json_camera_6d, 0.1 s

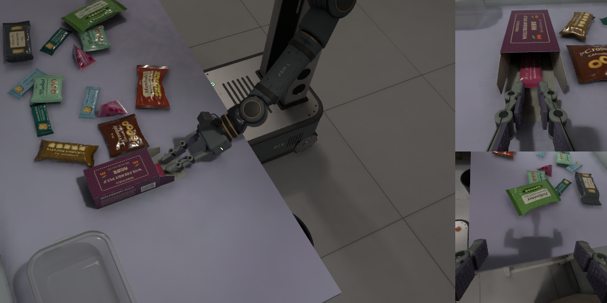R -395 -670 1475, 4 100 8, -95 6 -32, 106. L -133 25 1209, -85 52 7, -44 -77 46, 18. Camera 1049, 10 -55 -83
{"right": {"position": [-0.395, -0.670, 1.475], "rotation": [0.321, 0.063, -0.945, -0.946, 0.064, -0.317], "gripper": 0.106}, "left": {"position": [-0.133, 0.025, 1.209], "rotation": [-0.295, -0.360, -0.885, -0.440, -0.771, 0.460], "gripper": 0.018}}

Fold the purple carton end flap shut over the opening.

{"right": {"position": [-0.395, -0.670, 1.475], "rotation": [0.322, 0.063, -0.945, -0.946, 0.063, -0.318], "gripper": 0.106}, "left": {"position": [-0.135, 0.027, 1.208], "rotation": [-0.289, -0.360, -0.887, -0.443, -0.771, 0.458], "gripper": 0.018}}
